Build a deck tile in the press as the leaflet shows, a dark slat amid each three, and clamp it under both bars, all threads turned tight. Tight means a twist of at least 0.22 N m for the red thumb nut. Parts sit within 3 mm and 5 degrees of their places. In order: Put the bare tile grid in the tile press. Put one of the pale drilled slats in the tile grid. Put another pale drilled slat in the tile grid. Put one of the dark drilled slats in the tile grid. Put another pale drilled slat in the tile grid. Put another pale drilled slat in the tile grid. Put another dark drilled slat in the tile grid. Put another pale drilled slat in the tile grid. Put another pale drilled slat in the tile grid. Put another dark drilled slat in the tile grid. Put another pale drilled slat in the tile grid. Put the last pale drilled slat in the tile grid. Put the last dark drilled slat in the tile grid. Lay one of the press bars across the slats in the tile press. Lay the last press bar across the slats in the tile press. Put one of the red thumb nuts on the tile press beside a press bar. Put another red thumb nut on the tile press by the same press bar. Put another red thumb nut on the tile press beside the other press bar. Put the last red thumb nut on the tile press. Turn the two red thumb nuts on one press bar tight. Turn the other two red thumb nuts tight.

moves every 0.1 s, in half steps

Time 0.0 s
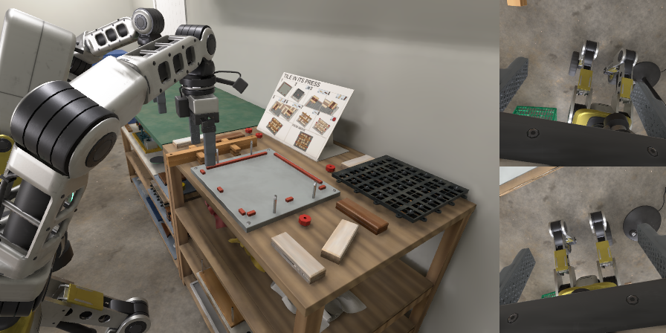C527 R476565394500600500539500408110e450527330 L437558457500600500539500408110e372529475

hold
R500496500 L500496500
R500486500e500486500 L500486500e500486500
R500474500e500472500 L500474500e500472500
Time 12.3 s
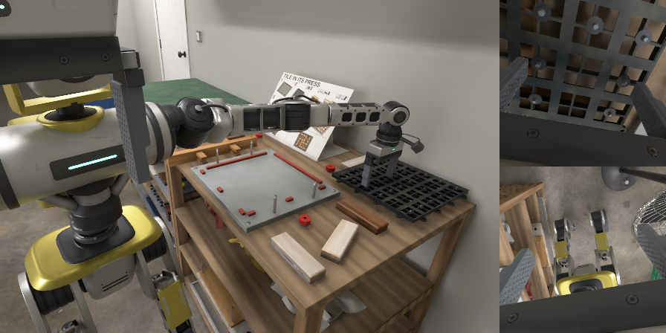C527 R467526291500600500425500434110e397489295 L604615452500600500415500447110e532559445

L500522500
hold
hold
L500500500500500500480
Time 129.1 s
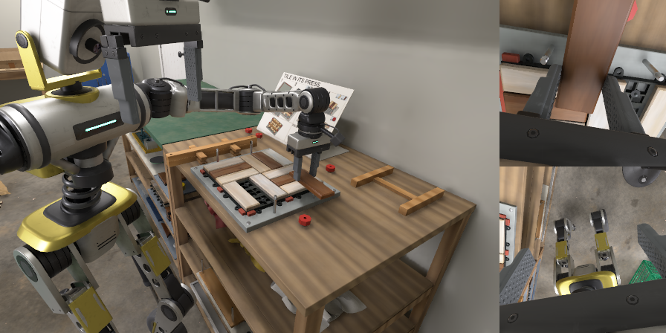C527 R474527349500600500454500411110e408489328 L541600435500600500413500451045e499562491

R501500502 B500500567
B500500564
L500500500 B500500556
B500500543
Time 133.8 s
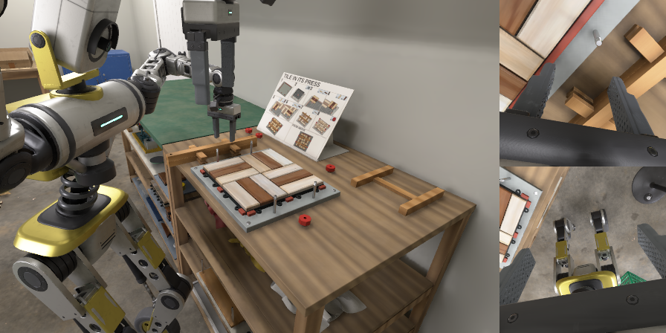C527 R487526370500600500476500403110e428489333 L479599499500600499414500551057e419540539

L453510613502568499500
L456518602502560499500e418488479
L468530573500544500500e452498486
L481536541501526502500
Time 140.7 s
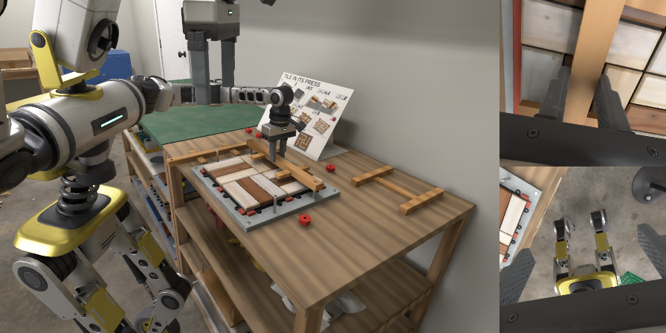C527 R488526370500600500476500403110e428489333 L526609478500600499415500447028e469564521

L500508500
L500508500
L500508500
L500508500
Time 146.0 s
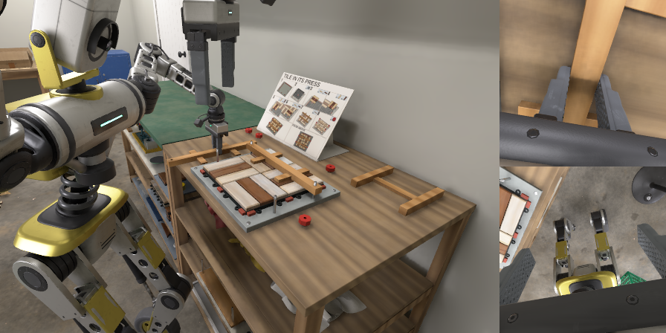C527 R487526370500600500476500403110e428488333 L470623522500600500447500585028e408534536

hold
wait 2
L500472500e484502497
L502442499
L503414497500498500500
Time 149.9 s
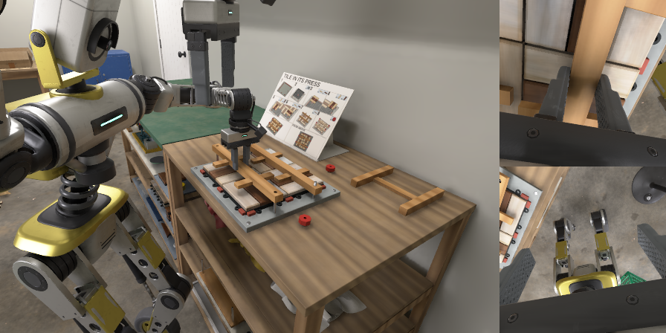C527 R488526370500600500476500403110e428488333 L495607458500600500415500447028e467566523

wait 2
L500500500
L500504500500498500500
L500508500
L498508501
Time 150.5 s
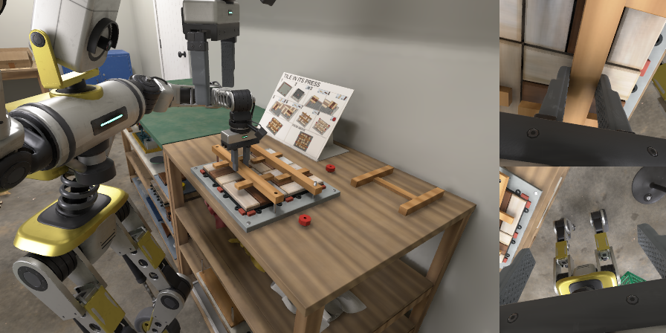C527 R488526370500600500476500403110e428488333 L495608458500600500415500447028e467566523

L498508501
L500508500
L502508499
L500508500
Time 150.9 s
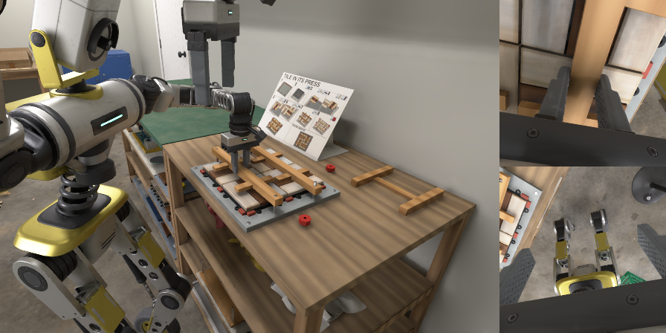C527 R488526370500600500476500403110e428488333 L495610458500600500415500447028e466567523

L500508500
L500508500
L500510500
L500510500
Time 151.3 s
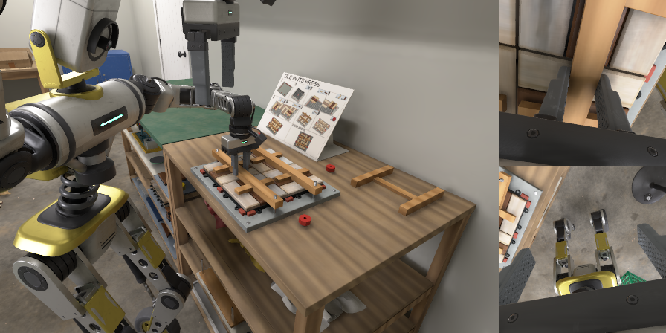C527 R488526370500600500476500403110e428488333 L495612458500600500415500447028e466568523

L500506500
hold
hold
L500502500500500500518
hold
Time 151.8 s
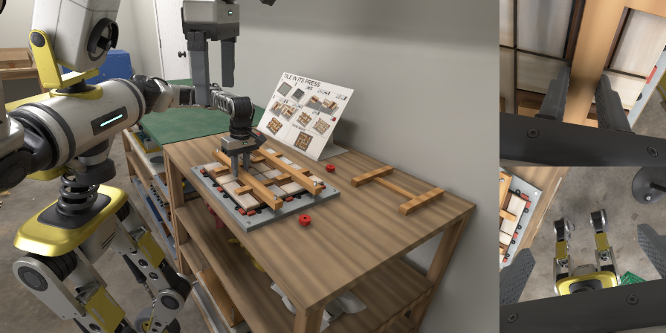C527 R487526370500600500476500403110e428488333 L495613458500600500415500447033e466568523

hold
hold
hold
hold
L500472506500498500500
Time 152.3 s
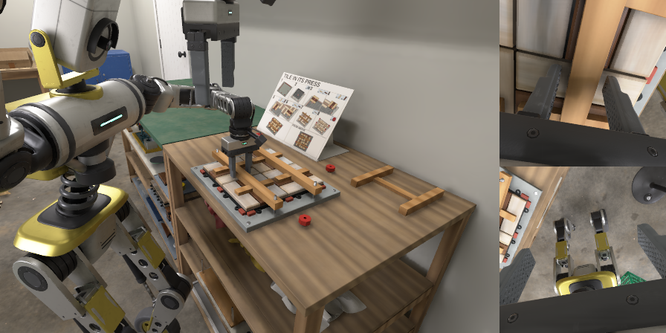C527 R487526370500600500476500403110e428488333 L495613458500600500415500447046e466568523

L500444521500492500507
L502438554500478500500
L505448591500462500500
L506468615500452500500
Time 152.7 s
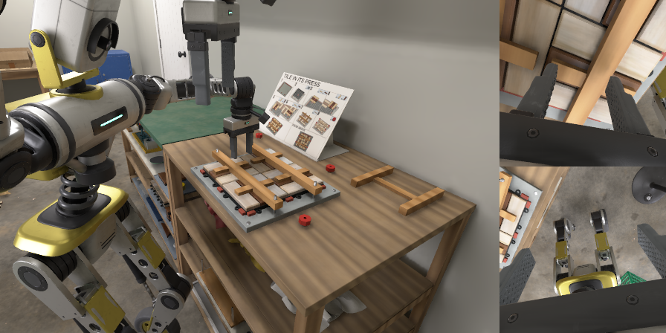C527 R488526370500600500476500403110e428488333 L496600473501600500428500430053e458560530

L506488626500448500500
L506496628500446500500
L507500630500446500500e413448523
L507500630500446500500e428462512
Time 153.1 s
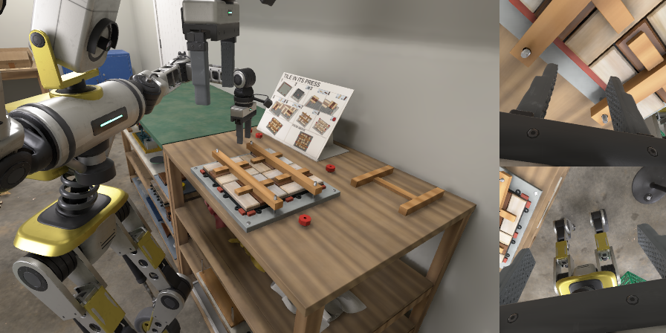C527 R487527370500600500476500403110e428488333 L497600501500600499462500407053e437546538

L507500630502446499500e445466505
L507500630503446501500e461472502
L507500630500446500500
L508500627500446500500
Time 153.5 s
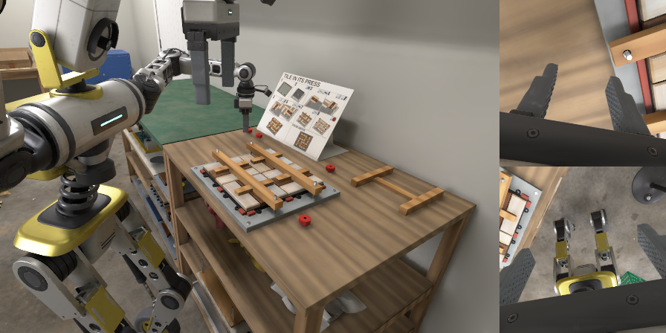C527 R487526370500600500476500403110e428488333 L498599529500600499503499400053e427540539

L506500628502448499500
L506500628502448499500
L507500630502446499500
L509502629501446502500
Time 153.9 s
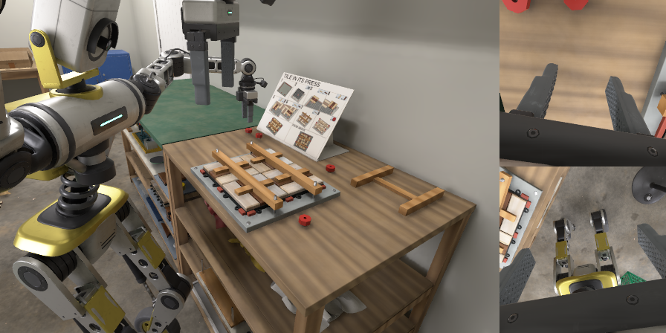C527 R487526370500600500476500403110e428488333 L500599554501600500537500407053e429540539

L509506625501448502500
L509526610502454499500
L508544594502462499500
L506554561502474499500
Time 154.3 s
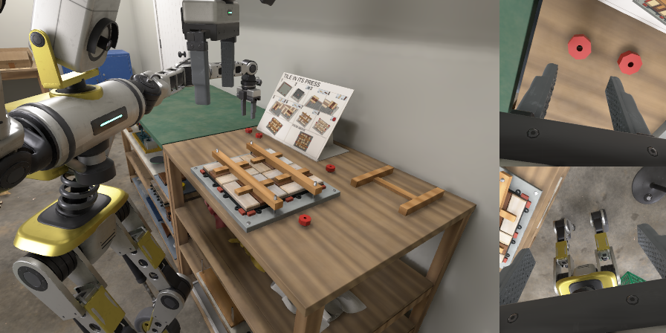C527 R487526370500600500476500403110e428488333 L501605581501600500569499428053e442549537

L504558526501488502500
L502538508
L503514501502500499500
L502502499
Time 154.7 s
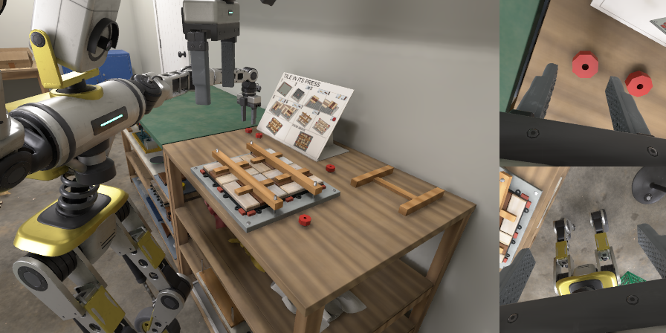C527 R488526370500600500476500403110e428488333 L501612583500600500571500430053e446553536

hold
hold
hold
L501500497
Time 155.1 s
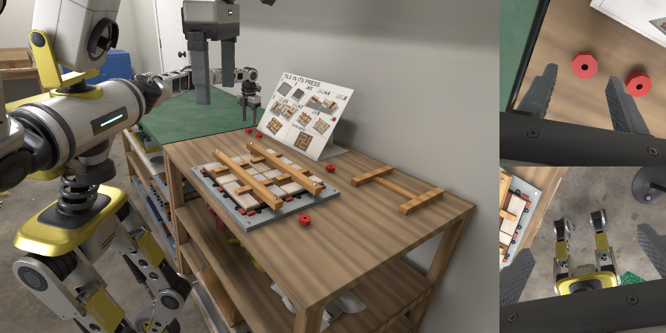C527 R487526370500600500476500403110e428488333 L501612583500600501571500430053e446553536

L501502497
hold
hold
hold
L502508499498490501492
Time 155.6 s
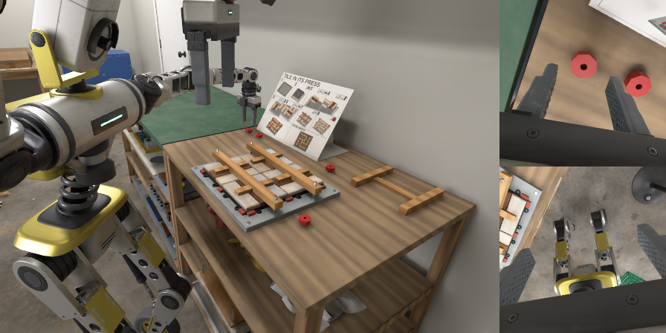C527 R487526370500600500476500403110e428488333 L501612582500600501571500430053e446553536

L501518497498480501500
L501528497500472500500
L497534499501470502500
L499538498500480500500
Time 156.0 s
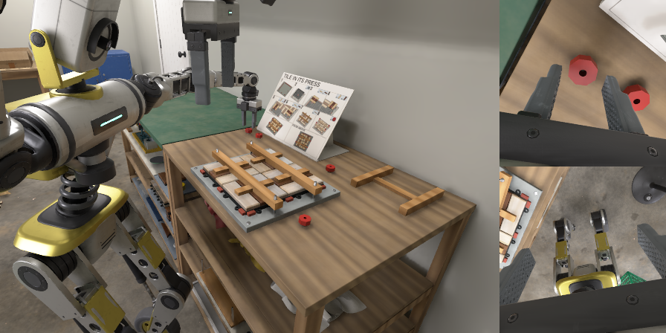C527 R487526370500600500476500403110e428488333 L501618582500600500583500444045e447555535

L502538499500490500500
L500526500
hold
hold
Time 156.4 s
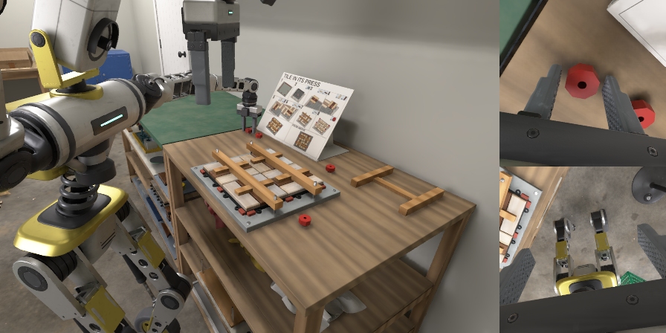C527 R488526370500600500476500403110e428488333 L502623582500600500586500448045e449557535

L500498500500500500478
hold
L500500500
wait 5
L499500503
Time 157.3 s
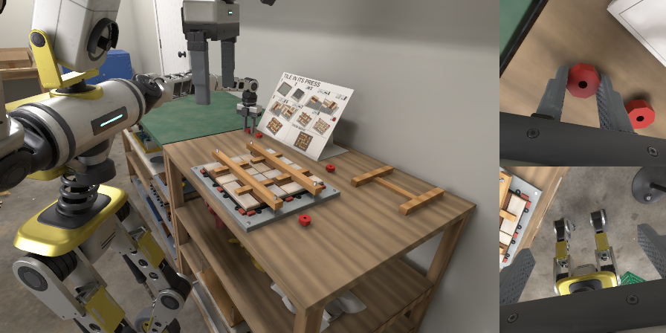C527 R487526370500600500476500403110e428488333 L502623582500600500586500448031e449556535

hold
hold
hold
L499474498
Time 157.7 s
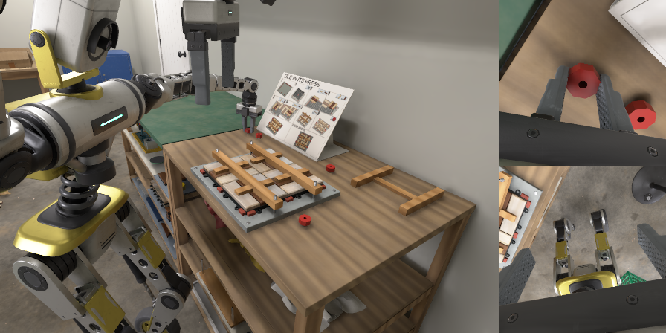C527 R488526370500600500476500403110e428488333 L501623582499600500585500448031e449557535

L499444498
L499416490499494498500
L502406472500486500500
L502418441500470500500
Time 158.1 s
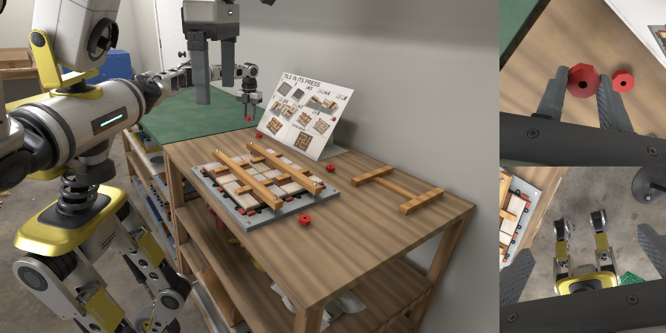C527 R487526370500600500476500403110e428488333 L502605578500600500589500455031e443550537

L504442411500454500500e445462513
L502470393498444501500
L504490384498440501500
L504500379498438501500
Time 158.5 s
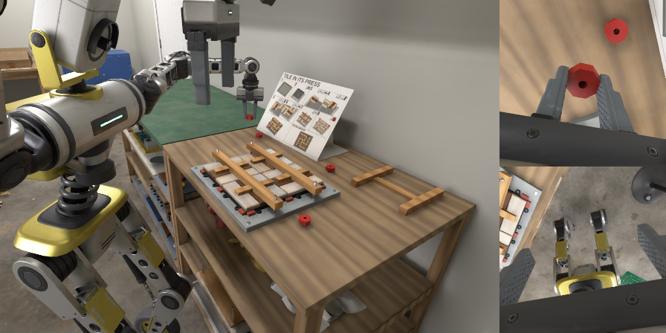C527 R487526370500600500476500403110e428488333 L502599554500600501600500495031e433543538

L504502379498438501500
L506502379497438499500
L507502381497438499500
L504504386498440501500
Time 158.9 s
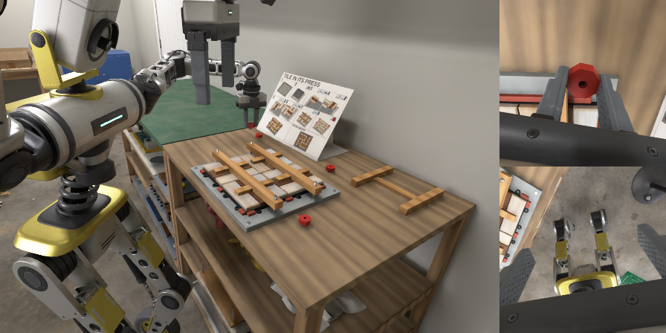C527 R487526370500600500476500403110e428488333 L503599532500600501594500535031e431542538

L503508396498446501500
L503512422498460501500
L503516449498472501500
L502512474
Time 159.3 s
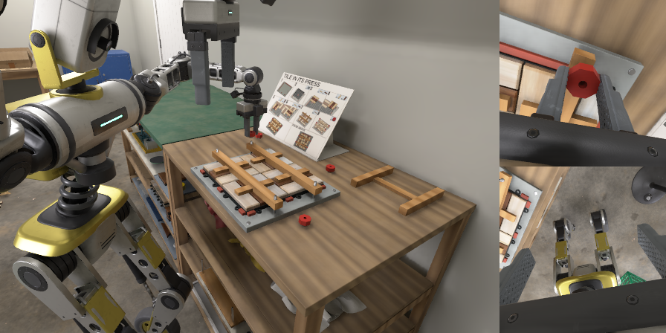C527 R487526370500600500476500403110e428488333 L504601514499600500577501563031e436544538

L501504491500496500500
hold
hold
L500508500499500498500
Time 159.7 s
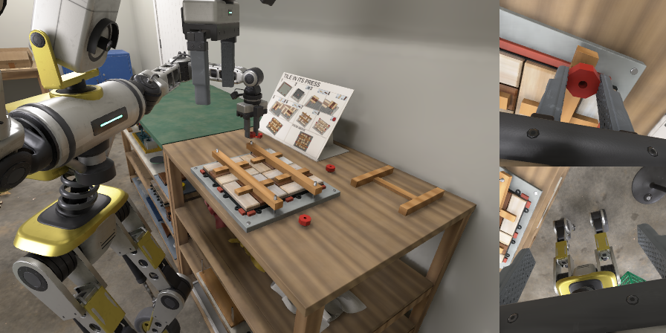C527 R487526370500600500476500403110e428488333 L504602513499600500577500564031e437545538

L500516500
L500516500
L500514500
L500514500
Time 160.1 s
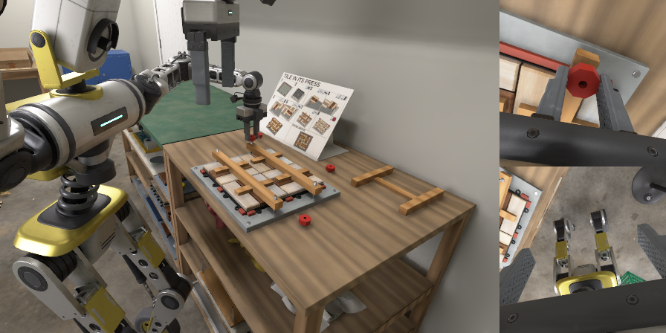C527 R487526370500600500476500403110e428488333 L504605513500600500577500564031e436545538

L500512500
hold
hold
L498502501502550499500
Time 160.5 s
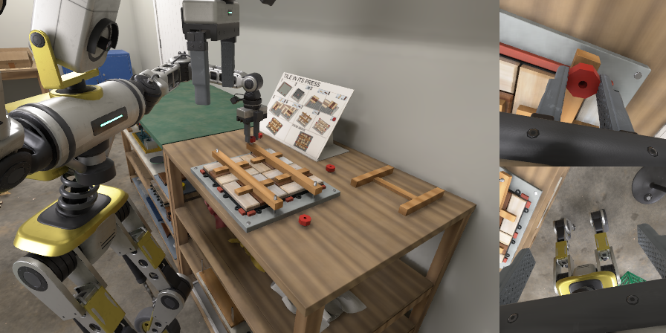C527 R487526370500600500476500403110e428488333 L504606513500600500580500560031e437545538

L498502501502600499500
L498502501502618499500
L499502503502620499500
L499502503502620499500
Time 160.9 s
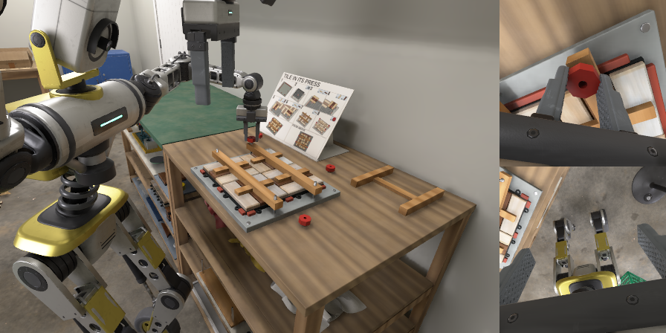C527 R487527370500600500476500403110e428488333 L504606513500600500597500478031e437545538

L499502503502620499500
L501502502502620499500
L501502502501620497500
L501502502499620498500e498504501
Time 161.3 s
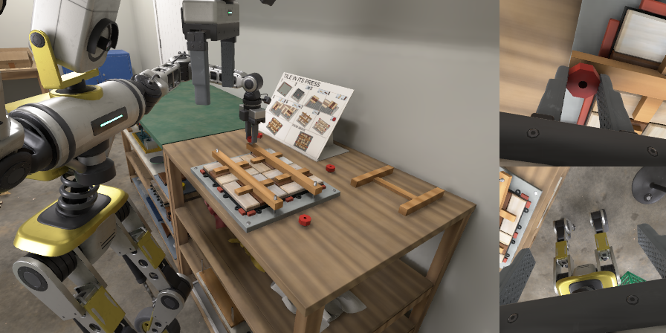C527 R487527370500600500476500403110e428488333 L504606513500600500544500410031e437545538

L501502502499622498500
L501502502501622497500
L501502502499620498500
L501502502500620500500
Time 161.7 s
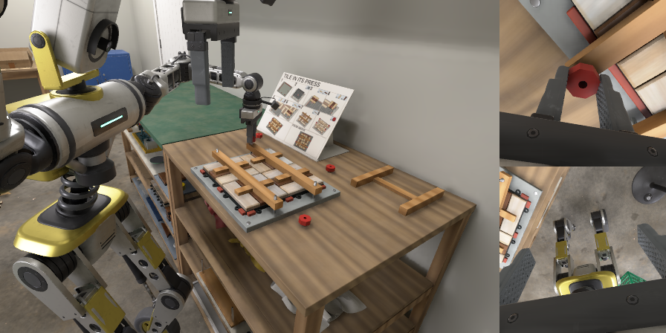C527 R487526370500600500476500403110e428489333 L504606513500600500457500410031e437545538

L501502502499620498500
L500502500499620498500
L500502500500618500500
L500502500500618500500
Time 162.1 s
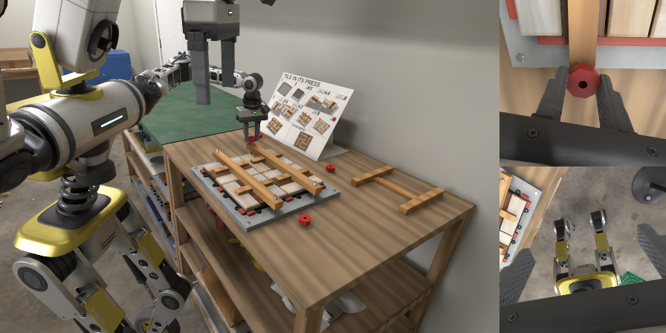C527 R487526370500600500476500403110e428489333 L504606513500600500406500466031e437545538

L500502500500620500500
L500502500500620500500
L500502500500620500500
L500502500500620500500
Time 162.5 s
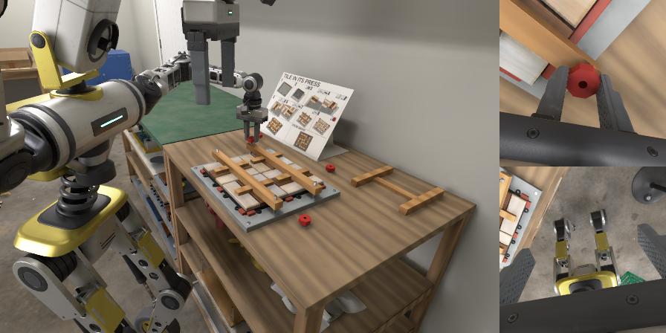C527 R487526370500600500476500403110e428489333 L504606513500600500422500562031e437545538

L500502500500620500500
L500502500500618500500e499508503
L500502500500610500515
L500500500500570500500
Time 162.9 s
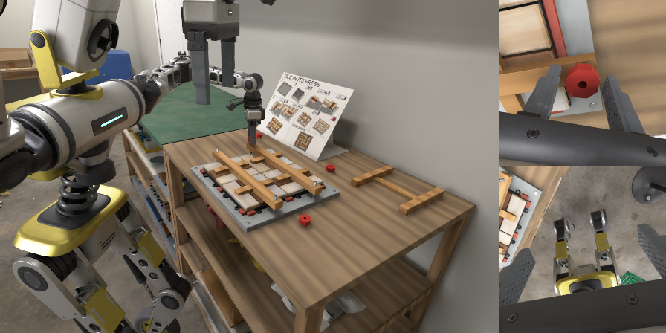C527 R487526370500600500476500403110e428488333 L504606513500600500492500600046e437546538

L500500500500526500500
L500498500
hold
hold
L500486500
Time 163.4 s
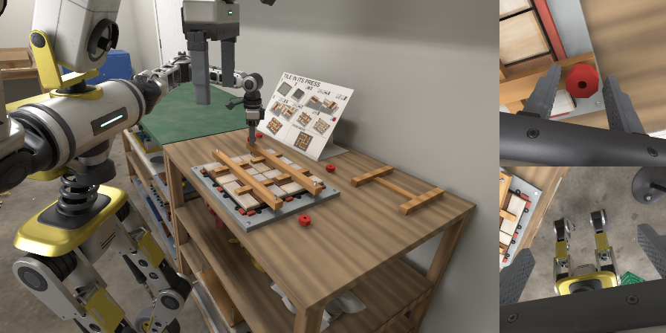C527 R487526370500600500476500403110e428489333 L504606513500600500497500600046e437546538

L500470500500500500506
L500466500
L500472500
L500484500
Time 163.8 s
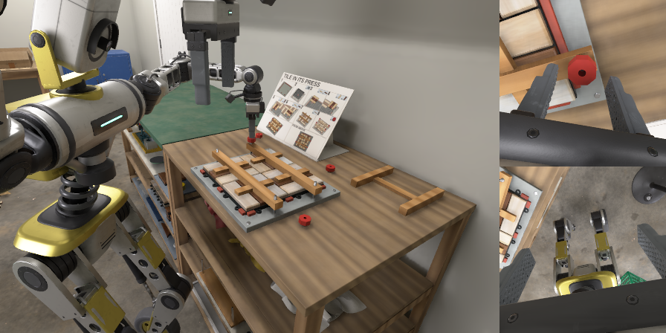C527 R487526370500600500476500403110e428489333 L504600513500600500497500600052e436545538

hold
hold
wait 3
B500500496
B500500484
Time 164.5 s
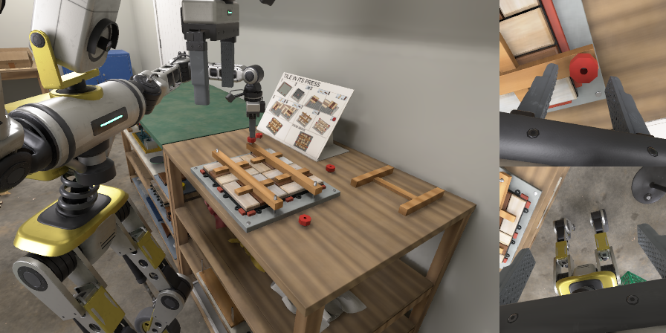C527 R487526370500600500476500403110e428489333 L504599513500600500497500600052e437545538

B500500467
R499500496 L501500497 B500500452
B500500441
L501500497 B500500435
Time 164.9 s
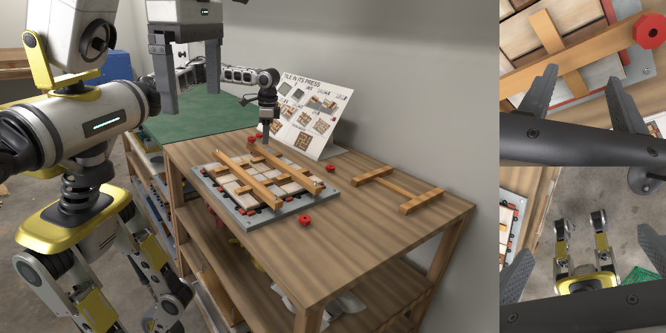C527 R479526355500600500461500408110e416489329 L519599494500600500513500599052e453546531

B500500434
B500500438
B500500446
B500500459
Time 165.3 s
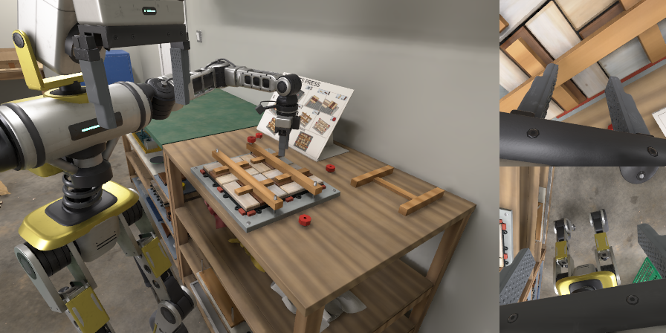C527 R467526342500600500445500416110e400489327 L531599471500600500531500595052e474546519

B500500475
R501500502 L499500503
R503500503 L499500504
hold
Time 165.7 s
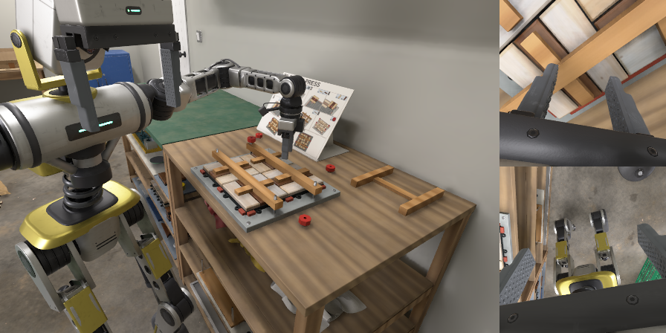C527 R465526340500600500443500418110e396489327 L533599468500600500533500594052e479546515

R500500500
hold
hold
hold
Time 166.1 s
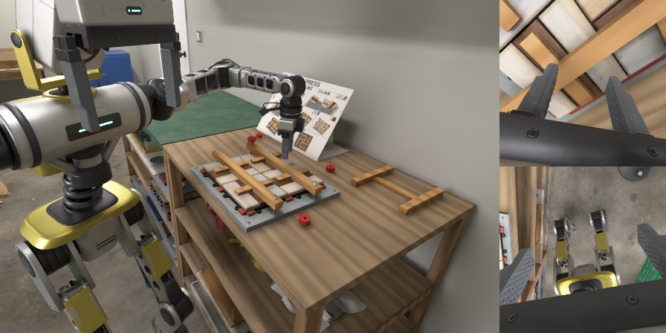C527 R465526340500600500443500418110e396489327 L533599468500600500533500594052e478546515

L520500511500474500500
L544502520500446500500
L565504528500420500500
L578502534500402500500
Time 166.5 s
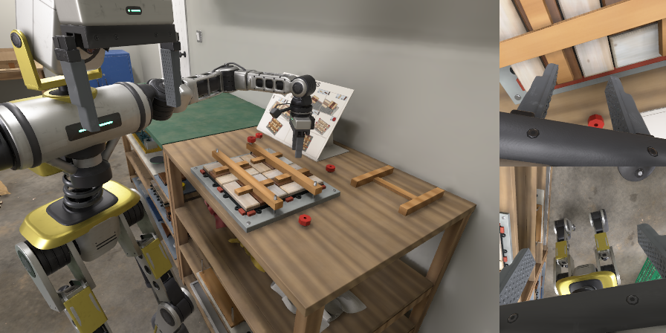C527 R465526340500600500443500418110e396489327 L543600473500600500488500599052e482548513

L585502538500392500500
L588502540500390500500
L588504542502390499500
L588506540502390499500
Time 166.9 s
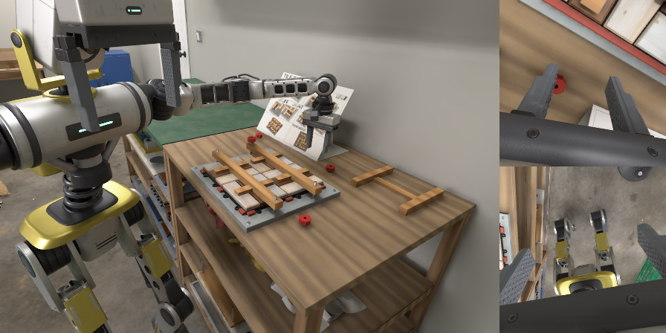C527 R465526340500600500443500418110e396489327 L562600481499600500419500558052e493556504

L580520534501400497500
L573534532501412497500
L554544525502434499500
L529550514502462499500
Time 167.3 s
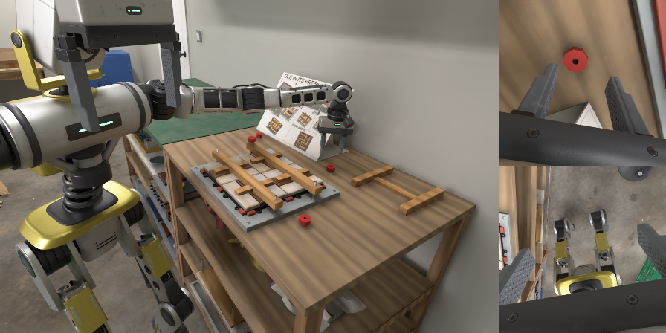C527 R465526340500600500443500418110e396489327 L575608487499600499400499504052e503561489

L514540506501484497500
L505518503
hold
hold
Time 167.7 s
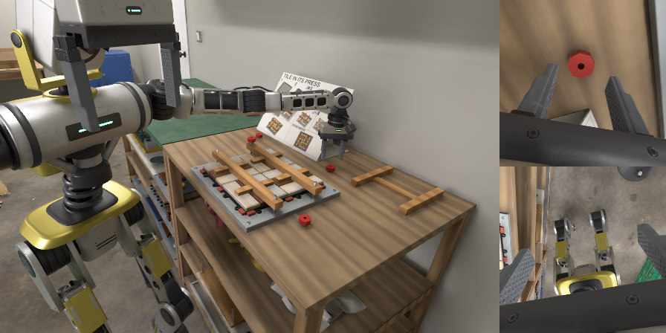C527 R465526340500600500443500418110e396489327 L576612488500600500400500500052e504562487

L502504499502502499492
L503526501502508499500
L503546501500514500500
L503550501500510500500
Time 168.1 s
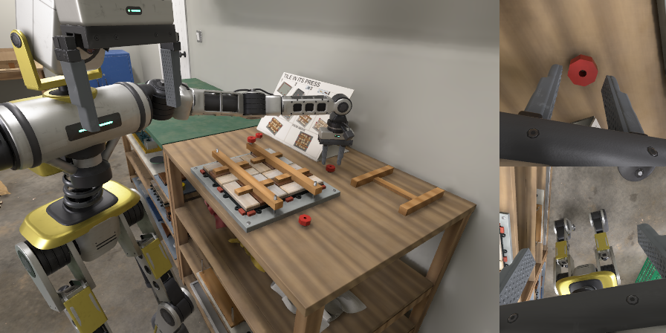C527 R465526340500600500443500418110e396489327 L576619488500600500400500506044e504564486

L502542499500504500500
L502524499
L500508500
hold
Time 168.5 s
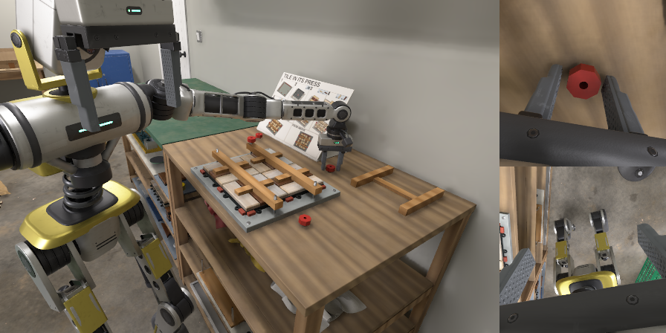C527 R465526340500600500443500418110e396489327 L577623488500600500400500507044e505566485

L500498500500500500478
hold
L500500500
hold
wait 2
